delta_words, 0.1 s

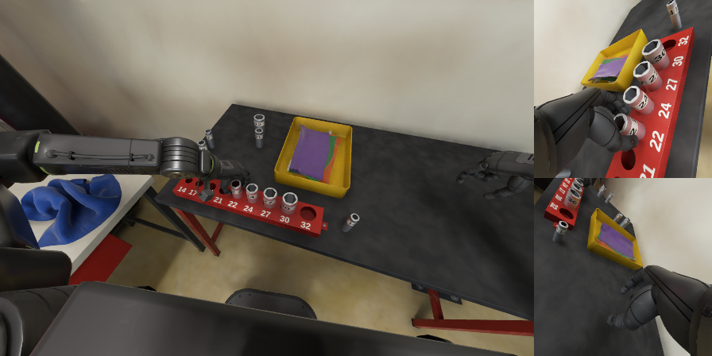R 466 327 229, 11 99 8, -61 0 80, 25, tips 12 13 105, 13 66 105, 5 37 62, -8 34 56, -18 33 50. L -91 432 302, -1 100 3, -80 1 -60, 37, tips 13 -14 104, 20 -64 105, 5 -64 105, -8 -34 56, -18 -33 50. Base. Head 8 52. Camera 504, 0 79 61, 100 0 0

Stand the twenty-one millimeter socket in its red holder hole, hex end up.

R right 0 close 1t500500500i500500500m500500500r500500499l500500500 L right 1 up 25 away 2 tipaway 0 close 1t500500500i500500500m500500500r500500500l500500500 B500500500 E500500
